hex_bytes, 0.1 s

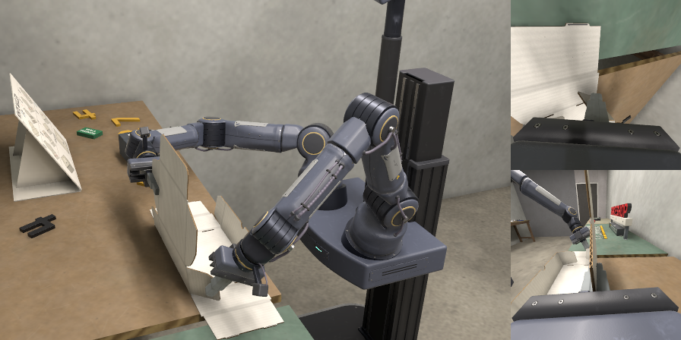R -226 691 1323, 37 14 -92, -92 -7 -38, 3. L -77 794 1052, -58 79 20, -80 -50 -33, 0. Base. Camera 844, 1 43 90, 100 -2 0

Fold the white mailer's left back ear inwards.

800800800800800800FFE7787A58047F3836801FFF800800800
